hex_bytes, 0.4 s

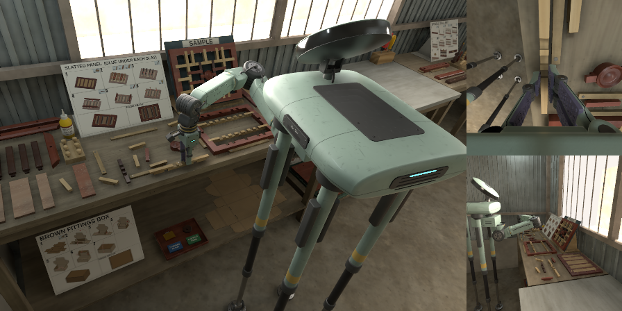R -94 826 967, 0 100 0, -51 0 86, 13. Base. Camera 861, 7 63 77, 99 -11 0

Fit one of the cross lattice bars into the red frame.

6D490F60D7F8806573FFF800800800
